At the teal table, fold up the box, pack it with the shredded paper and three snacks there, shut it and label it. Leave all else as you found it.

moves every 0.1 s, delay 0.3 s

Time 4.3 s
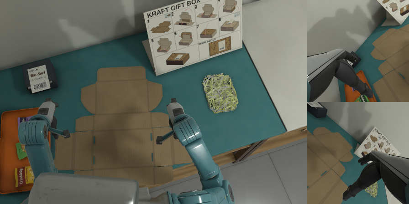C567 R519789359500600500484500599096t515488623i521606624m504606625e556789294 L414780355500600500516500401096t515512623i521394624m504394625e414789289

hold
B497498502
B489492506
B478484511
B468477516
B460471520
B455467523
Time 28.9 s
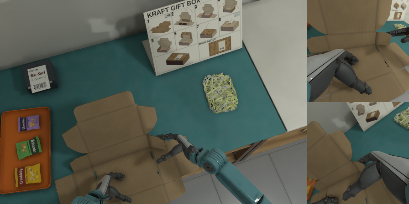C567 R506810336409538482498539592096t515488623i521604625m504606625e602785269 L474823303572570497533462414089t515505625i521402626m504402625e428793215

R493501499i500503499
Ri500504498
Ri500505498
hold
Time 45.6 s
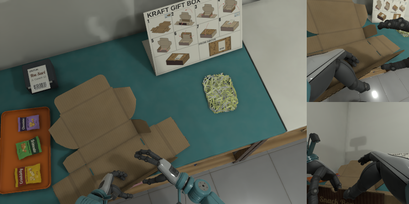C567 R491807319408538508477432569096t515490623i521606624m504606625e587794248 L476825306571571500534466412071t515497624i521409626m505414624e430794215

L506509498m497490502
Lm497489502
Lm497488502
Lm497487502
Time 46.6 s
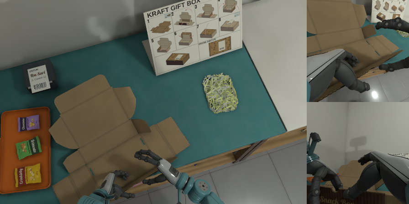C567 R491807319408538508477431569096t516491622i521606624m504606625e587794248 L478825306571571500534466412072t515497624i521409626m505413625e431794215

Lm496483501
Lm496483500
L502507499m496482500
hold
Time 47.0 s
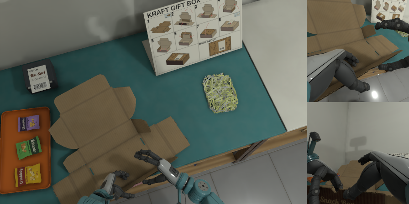C567 R491807319408538508477431569096t516490623i521606624m504606625e587794248 L478825306571571500534466412073t515497624i521409626m504412626e431794215

L501507499m496482500
L501506499m496482500
Rt500502500 Lm496482500
hold
Rt499502500 Lm497482499
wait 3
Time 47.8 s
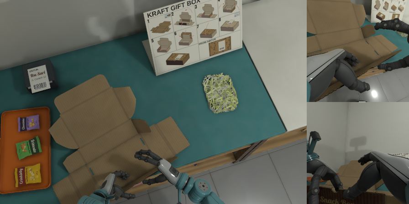C567 R491807319408538508477432569096t516491622i521606624m504606625e587794248 L478824305571570499534465412074t515497624i521409626m504409626e431794215

L500506500
hold
hold
Lm498485500
hold
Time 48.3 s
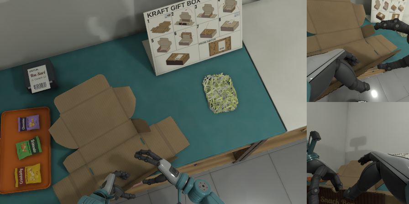C567 R491807319408538508477432569096t515491622i521606624m504606625e587794248 L479824305571570499533465412075t515497624i521409626m504407625e431794215

Rt501502500 Lm498486500
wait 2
Rt501501501 Lm497487500
Lm497488500
Lm497489500
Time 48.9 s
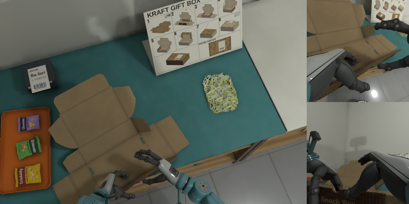C567 R491807319408538508477431569096t515492622i521606624m504606625e587794248 L478824306571570499533465413075t515497624i521409626m505407625e431794215

hold
R500501501 Lt500503500i500497499m496486499
R502504502501500501500 L501506498t500509500i500491500m496479498
R506507502502499503500 L502505497t500514499i500490500m496472496
